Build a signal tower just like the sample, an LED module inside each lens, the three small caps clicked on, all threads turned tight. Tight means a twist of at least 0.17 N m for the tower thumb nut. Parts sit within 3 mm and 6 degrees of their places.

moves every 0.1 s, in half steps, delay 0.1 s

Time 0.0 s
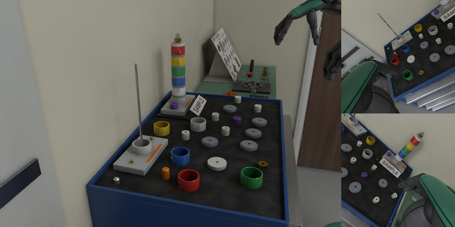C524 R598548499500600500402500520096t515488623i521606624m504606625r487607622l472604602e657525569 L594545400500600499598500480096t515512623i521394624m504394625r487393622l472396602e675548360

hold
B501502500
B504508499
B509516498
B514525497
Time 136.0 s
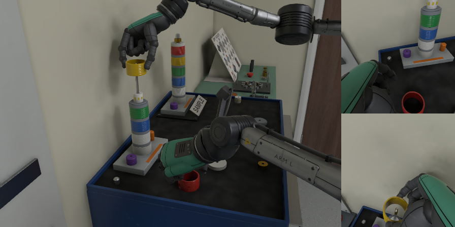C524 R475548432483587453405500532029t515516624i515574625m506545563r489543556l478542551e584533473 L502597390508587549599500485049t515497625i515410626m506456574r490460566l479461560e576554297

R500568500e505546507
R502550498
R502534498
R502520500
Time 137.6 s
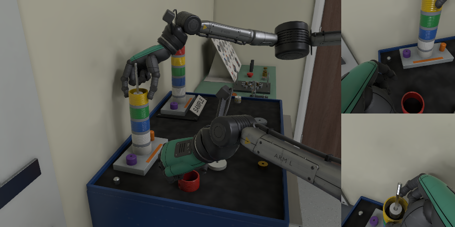C524 R475565433486586452404500528032t514514624i515577625m506545563r490543556l478542551e585544475 L502597391508587549599500485049t515497625i515410626m506456574r490460566l479461560e576553298

R506494515t500490500i500512500m500499506r500498506l501498505
R513492535m500500506r500499504l501499504
R524492555t501497500i500505500m500500506r500498505l501499503
R546498568m500499505r500499504l501498503
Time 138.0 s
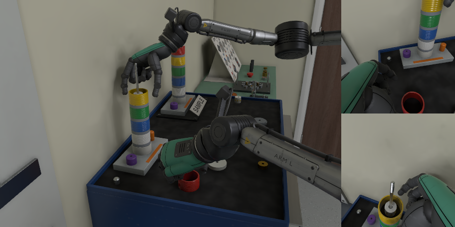C524 R476564437487587452403500526047t514504624i515588626m506544568r490542561l478540555e586544478 L502597390508587549599500485049t515497625i515410626m506456574r490460566l479461560e576553298

R569510573m500499504r500498503
R582518567500502500500m500500502r500500502l500500502
R589526558r500500502
R592530550500500498500l500501501
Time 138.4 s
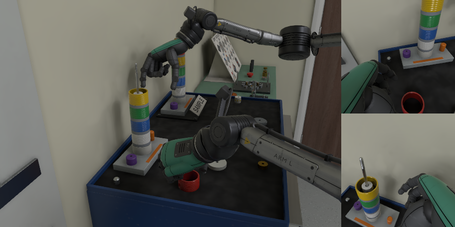C524 R489566452485587452404499527048t515503624i515590626m506543574r490540565l479538558e597551497 L502597391508587549599500485049t515497625i515410626m506456574r490460566l479461560e576553298

R593532546l500500501
R595534544500500498500
R595536544
R595536544498500498500l501500501e596510549
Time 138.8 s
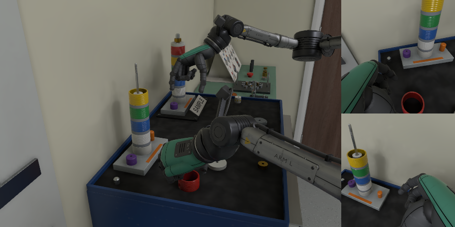C524 R509573462485587453404499529048t515503624i515590626m506544574r490540566l478539559e615556513 L502597391508587549599500485049t515497625i515410626m506456574r490460566l479461560e576553297

R595536543498500498500
R595536542500500498500
R595536542500502498500
R595538542
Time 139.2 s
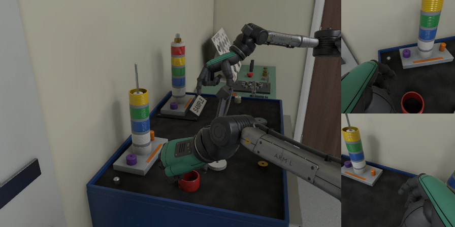C524 R533582473484587453405499530048t515503624i515590626m506544574r490540566l479539560e644554525 L502597391508587549599500485049t515497625i515410626m506456574r490460566l479461560e576554297

R595536542
R594536540
R592536540500500498500
R586534539498502498500
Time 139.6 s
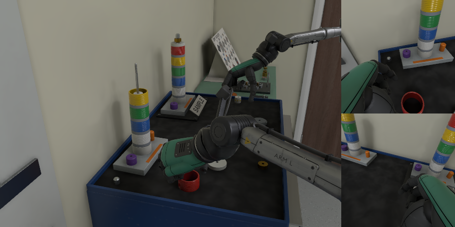C524 R551589481484587453405499530048t515503624i515590626m506544574r490540566l479539560e661543527 L502597391508587549599500485049t515497625i515410626m506456574r490460566l479461560e576554297

R577530532
R560522524
R541516519
R522510511
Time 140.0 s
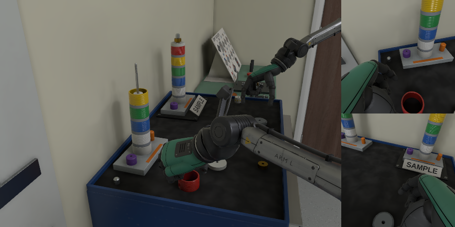C524 R567595488483586452405499532048t515503624i515590626m506544574r490540566l479539560e675525525 L502597391508587549599500485049t515497625i515410626m506456574r490460566l479461560e576554297

hold
hold
hold
hold
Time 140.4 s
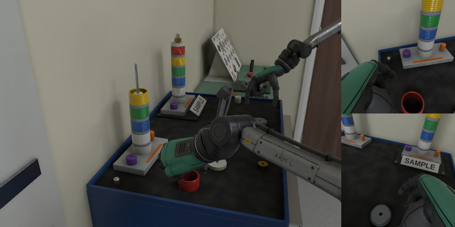C524 R570597489484586452405500531048t515503624i515590626m506544574r490540566l479539560e677523524 L502597391508587549599500485049t515497625i515410626m506456574r490460566l479461560e576554297

hold
R495528478t500505500i500496500
R490554459
R489554461t500505500i500496500
R493540475t500504500i500496500
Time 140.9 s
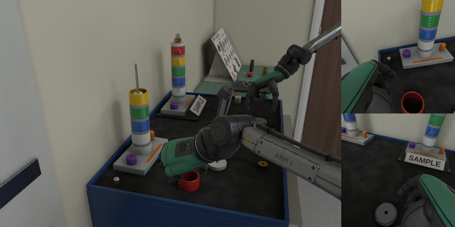C524 R569603485484586452405500531043t515507624i515587626m506544574r490540566l479539560e674528525 L502597391508587549599500485049t515497625i515410626m506456574r490460566l479461560e576554297

R496528486t500504500i500496500
R499516496t500504500i500496500
R502506500t500504500i500495500
Rt500503500i500495500
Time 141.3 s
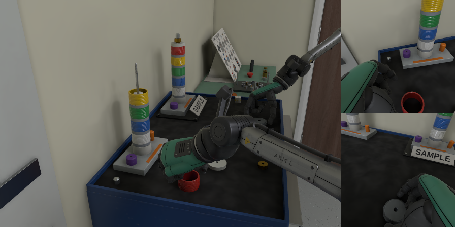C524 R568609481484586452405500531036t515512624i515583626m506544574r490540566l479539560e671534526 L502597391508587549599500485049t515497625i515410626m506456574r490460566l479461560e576554297

Rt500503500i500495500
Rt500503500i500495500
Rt500504500i500495500
Rt500499500i500499500
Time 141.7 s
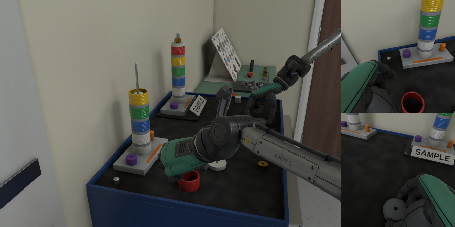C524 R568609481484586452405500531030t515515624i515578626m506544574r490540566l479539560e671534526 L502597391508587549599500485049t515497625i515410626m506456574r490460566l479461560e576554297

R500500500t500506499i500493499m500500499r500500499l500501499
Rt501512499i501487498m500500497r500500497l500500498
Rt501516498i502484497l501500497
Rm500500497r500500497l501500497
Rt501517497i502483497m500500497r500500497
Rm500500497r500500497l500500498
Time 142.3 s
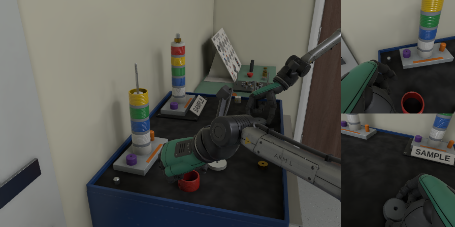C524 R568610481484586452405500531028t515517624i516576625m506544570r490540563l479539556e671534526 L502597391508587549599500485049t515497625i515410626m506456574r490460566l479461560e576554297

Rm500500497r500500497l500500498
R500498500m500500497l500501498
R500488500m500500497r500501497l500501498
R500474500
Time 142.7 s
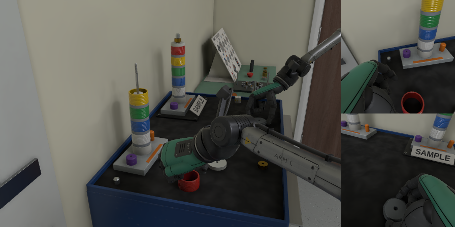C524 R568609481484586452405500531028t515517624i516576625m506544567r490540560l479539554e671534526 L502597391508587549599500485049t515497625i515410626m506456574r490460566l479461560e576554297

R487456496m500500497r500501498l500501498
R472440488
R451432481
R432432475m500501499r500501499l500501499
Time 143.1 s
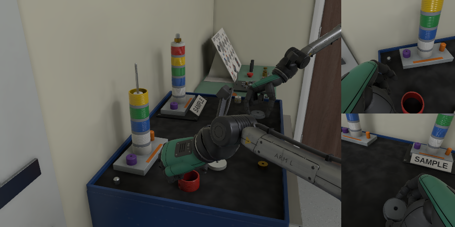C524 R564599480484586452405500531028t515517624i516576625m506544563r490541557l478541551e669535527 L502597391508587549599500485049t515497625i515410626m506456574r490460566l479461560e576554297

R419434471
R415434469502502500500e413568500
R413436470502502502500
R415436467
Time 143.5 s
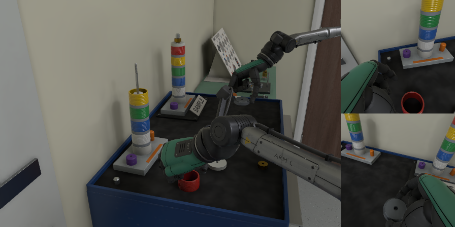C524 R546584473484587452405500532028t515517624i516576625m506545562r490542556l478542551e651549527 L502597391508587549599500485049t515497625i515410626m506456574r490460566l479461560e576553298

R415438467
R413440468
R413442468
R413440468
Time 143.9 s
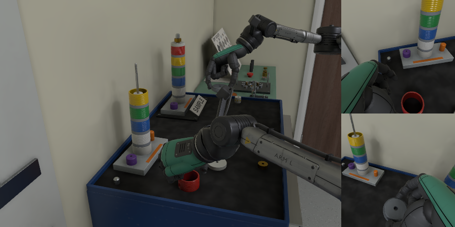C524 R530572467484587452405500532028t515517624i516576625m506545562r490542556l478542551e633555522 L502597391508587549599500485049t515497625i515410626m506456574r490460566l479461560e576553298

R413440468
R415440467
R414440465
R413442466
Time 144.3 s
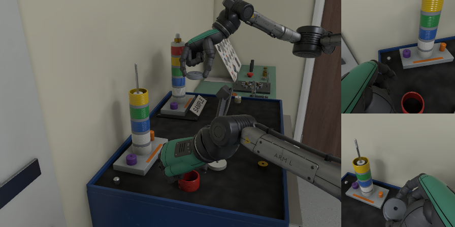C524 R511559460485587452405500531028t515517624i516576625m506545562r490542556l478542551e611552511 L502597391508587549599500485049t515497625i515410626m506456574r490460566l479461560e576553298

R413444466
R413442466
R416446465
R424454464
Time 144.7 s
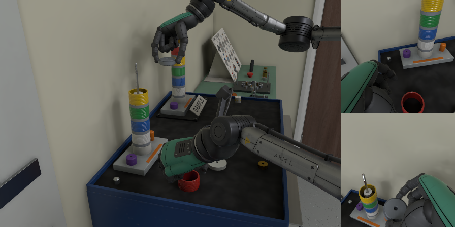C524 R492547452485587452405501531028t515517624i516576625m506545562r490542556l478542551e594542496 L502597391508587549599500485049t515497625i515410626m506456574r490460566l479461560e576553298

R443468465
R463484467t503517497i501483497r499501499
R481496478
R491500493
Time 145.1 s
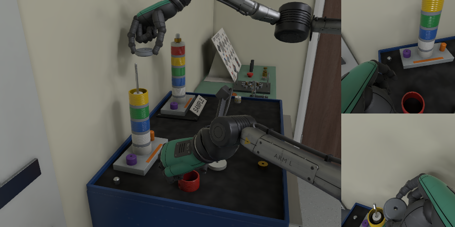C524 R479540442485587453405501531028t516517624i515576625m506545562r490543556l478542551e586531479 L502597390508587549599500485049t515497625i515410626m506456574r490460566l479461560e576553298

hold
R501500504
Rt500516497
hold
